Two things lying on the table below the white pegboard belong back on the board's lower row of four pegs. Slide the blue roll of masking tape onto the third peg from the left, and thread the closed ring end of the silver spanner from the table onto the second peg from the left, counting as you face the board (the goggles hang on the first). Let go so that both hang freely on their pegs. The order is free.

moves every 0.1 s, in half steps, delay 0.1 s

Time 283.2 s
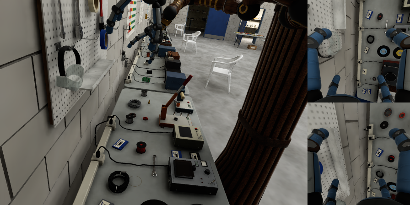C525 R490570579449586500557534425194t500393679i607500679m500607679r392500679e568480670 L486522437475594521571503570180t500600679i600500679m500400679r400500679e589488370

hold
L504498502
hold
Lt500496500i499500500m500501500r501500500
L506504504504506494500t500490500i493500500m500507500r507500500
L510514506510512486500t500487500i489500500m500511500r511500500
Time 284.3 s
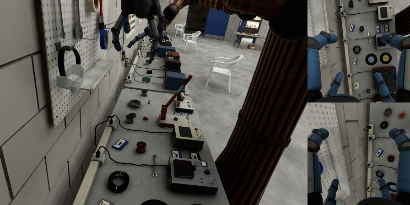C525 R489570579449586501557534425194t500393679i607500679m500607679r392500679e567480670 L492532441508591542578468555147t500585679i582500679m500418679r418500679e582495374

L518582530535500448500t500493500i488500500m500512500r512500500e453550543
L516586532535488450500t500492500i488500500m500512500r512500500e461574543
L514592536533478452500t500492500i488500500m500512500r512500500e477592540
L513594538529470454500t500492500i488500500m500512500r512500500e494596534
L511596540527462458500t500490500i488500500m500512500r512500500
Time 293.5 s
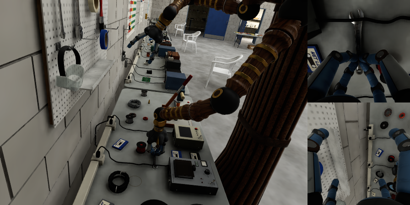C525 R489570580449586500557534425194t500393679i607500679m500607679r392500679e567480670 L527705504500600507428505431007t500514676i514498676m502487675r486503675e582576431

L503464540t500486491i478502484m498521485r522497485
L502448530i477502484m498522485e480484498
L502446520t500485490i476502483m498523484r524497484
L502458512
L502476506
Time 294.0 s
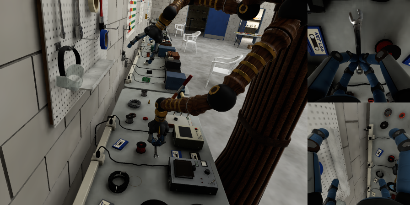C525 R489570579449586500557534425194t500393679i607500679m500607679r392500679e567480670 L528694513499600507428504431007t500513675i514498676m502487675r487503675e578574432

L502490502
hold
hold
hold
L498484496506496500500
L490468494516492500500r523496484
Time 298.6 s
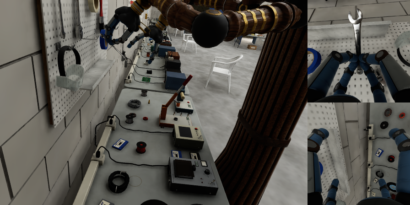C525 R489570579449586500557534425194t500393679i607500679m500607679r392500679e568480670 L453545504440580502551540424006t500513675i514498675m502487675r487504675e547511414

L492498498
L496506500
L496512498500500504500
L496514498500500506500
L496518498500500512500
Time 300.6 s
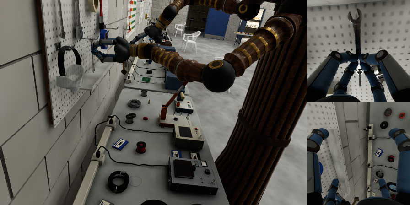C525 R489570579449586500557534425194t500393679i607500679m500607679r392500679e568480670 L434559504400508503503566425006t500513675i514498675m502487675r487504675e563547415

hold
hold
L502498498
hold
hold
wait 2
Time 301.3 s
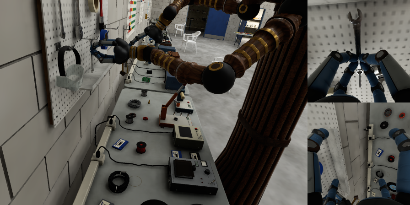C525 R489570579449586500557534425194t500393679i607500679m500607679r392500679e568480670 L434559504400506503501566425006t500513675i514498675m502487675r487504675e564549416

Lt500489492i481502486m498518487r518496487
L504498498t500504498i498502495m498501496r501496496
Lt500519502i519502502m498480502r481496502
Lt500524504i526502504m498473504r473496504
Lt500524505i527502506m498471506r472497506
Lt500512502i514501503m500486503r485499503
Lt500504501i504500501r495500501
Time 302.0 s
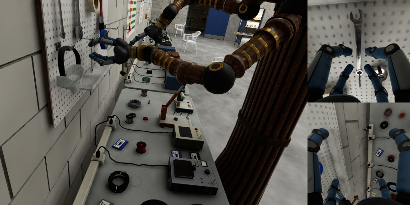C525 R489570579449586500557534425194t500393679i607500679m500607679r392500679e567480670 L434559504400506503501566425058t500539679i539500679m500461678r461500678e564549415

hold
Lt500499500m500501500r501500500
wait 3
L510498498
L524498498
L538498497
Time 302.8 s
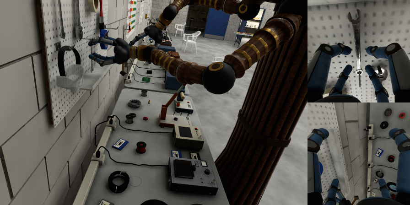C525 R489570579449586500557534425194t500393679i607500679m500607679r392500679e568480670 L434559504400506503501566425060t500540679i540500679m500460679r460500679e564550415

L548500499e516510488
L564502497e524514484
L586506497e538524479
L596506497e544528477
L596508497e544528479
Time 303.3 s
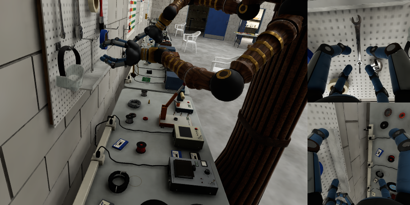C525 R489570579449586500557534425194t500393679i607500679m500607679r392500679e568480670 L450560503400506504501566425060t500540679i540500679m500460679r460500679e572554410

L580506497e536522486
L556504499e524516494
L530502500e512508498
L512502500
hold
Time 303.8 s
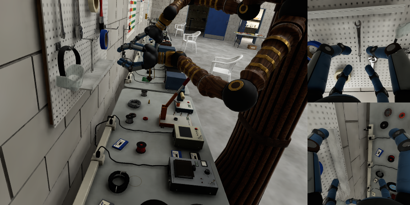C525 R490570579449586500557534425194t500393679i607500679m500607679r392500679e567480670 L469562503400506504501566425060t500540679i540500679m500460679r460500679e581559405

hold
hold
hold
hold
L504498500
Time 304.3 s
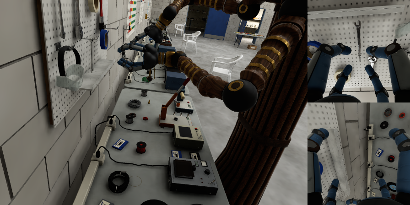C525 R489570579449586500557534425194t500393679i607500679m500607679r392500679e567480670 L469562503400506503501566425060t500540679i540500679m500460679r460500679e582559405

L504498500
hold
hold
hold
hold
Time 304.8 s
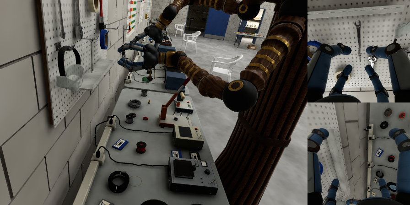C525 R489570579449586500557534425194t500393679i607500679m500607679r392500679e567480670 L469562503400506503501566425060t500540679i540500679m500460679r460500679e582559405

hold
hold
hold
hold
hold
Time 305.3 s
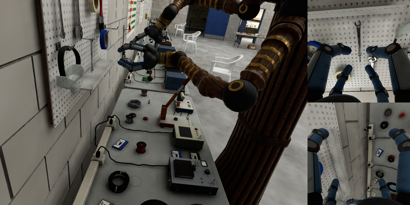C525 R489570579449586500557534425194t500393679i607500679m500607679r392500679e567480670 L469562503400506503501566425060t500540679i540500679m500460679r460500679e582559405

done
